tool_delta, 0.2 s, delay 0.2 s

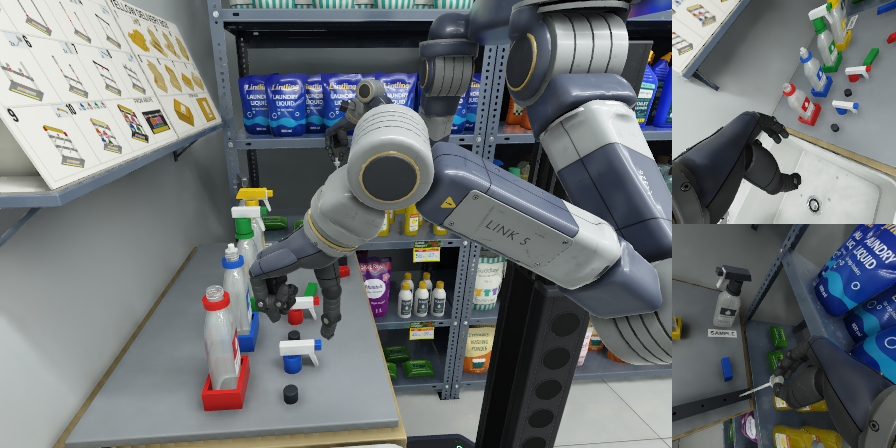R 0 226 1202, -1 100 0, -82 -1 57, 8, tips 15 33 124, 24 54 125, 6 58 125, -10 40 60, -21 40 54. L -44 262 368, 0 100 0, 84 0 -55, 57, tips 15 -11 125, 24 -83 126, 6 -83 126, -10 -40 66, -21 -39 59. Base. Camera 563, 0 36 93, 100 1 0

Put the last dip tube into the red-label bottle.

R586478473501500469492t500505499i499497499m500497499r500500500l500501500 L500500500500500500501t500500500i500500500r500500500l500500500
